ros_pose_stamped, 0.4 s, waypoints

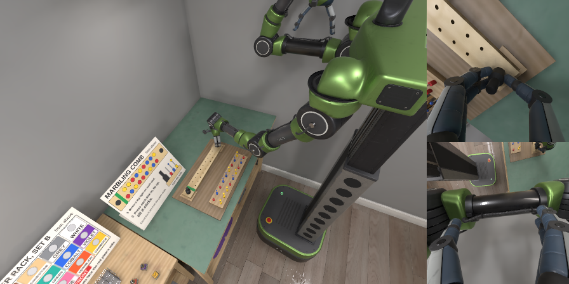R 260 -220 1525, 0 0 -100, 100 0 0, 126, tips 0 -75 146, 12 74 147, -12 74 147. L 625 63 853, -14 16 -98, 65 -73 -21, 18, tips 0 18 145, 12 -17 146, -12 -18 146. Base. Camera 77 759 1898, 42 -50 -76, -83 -55 -9
right_pose: {position: {x: 0.2604, y: -0.2203, z: 1.5254}, orientation: {x: -0.707, y: -0.707, z: 0.001, w: 0.001}}
right_gripper: {position: 0.1261}
right_thumb: {thumb_x: 0.0000, thumb_y: -0.0748, thumb_z: 0.1456}
right_index: {index_x: 0.0115, index_y: 0.0736, index_z: 0.1467}
right_middle: {middle_x: -0.0115, middle_y: 0.0736, middle_z: 0.1467}
left_pose: {position: {x: 0.6254, y: 0.0633, z: 0.8527}, orientation: {x: -0.928, y: -0.356, z: 0.036, w: 0.101}}
left_gripper: {position: 0.0182}
left_thumb: {thumb_x: 0.0000, thumb_y: 0.0178, thumb_z: 0.1445}
left_index: {index_x: 0.0115, index_y: -0.0175, index_z: 0.1460}
left_middle: {middle_x: -0.0115, middle_y: -0.0175, middle_z: 0.1462}
base: {forward: 0.0000, left: 0.0000, turn_left: 0.000}

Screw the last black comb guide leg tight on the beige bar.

right_pose: {position: {x: 0.2601, y: -0.2205, z: 1.5254}, orientation: {x: -0.707, y: -0.707, z: 0.001, w: 0.001}}
left_pose: {position: {x: 0.6220, y: 0.0629, z: 0.8525}, orientation: {x: -0.979, y: 0.177, z: -0.020, w: 0.103}}
left_gripper: {position: 0.0036}
left_thumb: {thumb_x: 0.0000, thumb_y: -0.0062, thumb_z: 0.1329}
left_index: {index_x: 0.0115, index_y: 0.0011, index_z: 0.1387}
left_middle: {middle_x: -0.0115, middle_y: 0.0006, middle_z: 0.1389}
